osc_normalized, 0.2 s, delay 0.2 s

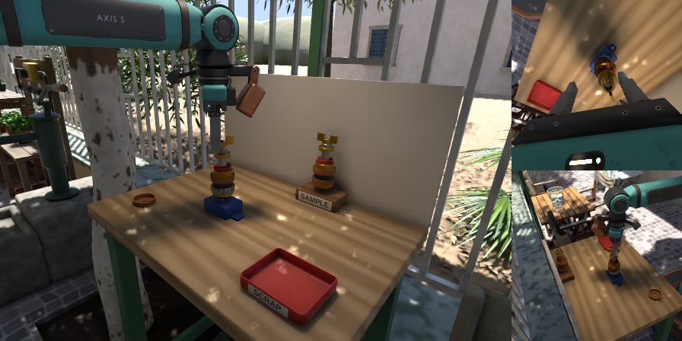R 583 109 191, 0 0 -100, 31 95 0, 75. Camera 369 -516 366, 42 84 -35, 90 -45 2

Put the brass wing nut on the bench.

[0.002, 0.003, 0.000, 0.000, 0.000, 0.000, -0.36]
